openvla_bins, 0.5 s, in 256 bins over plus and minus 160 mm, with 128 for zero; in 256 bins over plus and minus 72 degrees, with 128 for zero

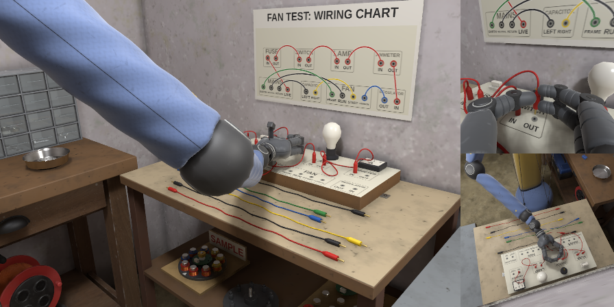R 194 -43 1357, 46 -21 86, 89 11 -45, 2, tips 0 -13 159, 15 10 160, -15 12 161. Base. Camera 496, -4 -95 -32

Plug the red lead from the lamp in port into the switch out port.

126 134 129 127 129 124 0 128 128 128 128 128 128 128 128 128 128 128 128
